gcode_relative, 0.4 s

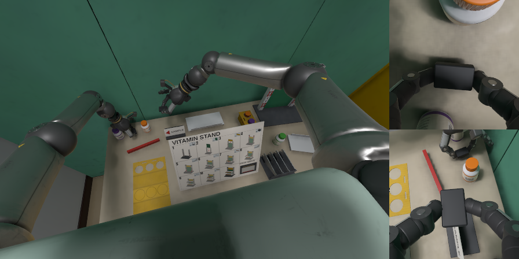R 611 21 248, 9 69 -72, 99 -12 0, 18, tips 0 -20 143, 23 89 140, 0 17 146, -23 81 144. L 662 240 29, 5 -20 -98, -97 -24 0, 32, tips 0 25 144, 23 -92 137, 0 -25 146, -23 -95 135. Base. Camera 126 -17 785, 52 -12 -84, -23 -97 0

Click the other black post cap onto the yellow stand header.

T1 G91 G1 X-0.7 Y0.7 Z0.4 A0.0 B0.0 C0.0 S3.5
T2 G91 G1 X-0.3 Y1.8 Z19.5 A0.0 B0.0 C0.0 S17.9
T2 M100 (thumb) 0.0 17.5 13.1
T2 M100 (index) 0.0 9.0 5.0
T2 M100 (middle) 0.0 -20.7 22.8
T2 M100 (ring) 0.0 8.5 4.9
